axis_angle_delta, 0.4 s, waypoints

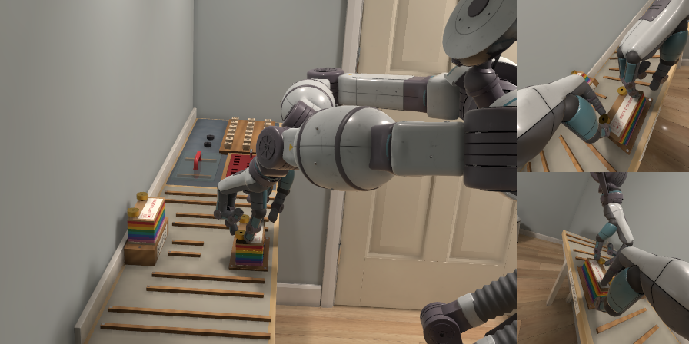R 643 118 68, 13 25 -96, 55 78 28, 17, tips 22 32 153, 23 84 155, 9 54 93. L 694 232 79, 0 -3 -100, -82 57 -2, 10, tips 21 -36 152, 24 -78 154, 8 -55 97. Base. Camera 616 1489 681, 3 -94 -35, -100 -5 4

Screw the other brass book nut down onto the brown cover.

right position: 0.0 0.0 -0.5; rotation: -0.83 0.55 -0.11 0.9; gripper: 1.5; thumb: 0.0 0.0 0.0; index: 0.0 -0.3 0.0; middle: 0.0 0.0 0.0
left position: 0.1 0.0 -0.1; gripper: 0.0; thumb: -0.3 -1.3 -0.3; index: 0.4 1.3 -0.3; middle: 0.0 0.0 -0.1
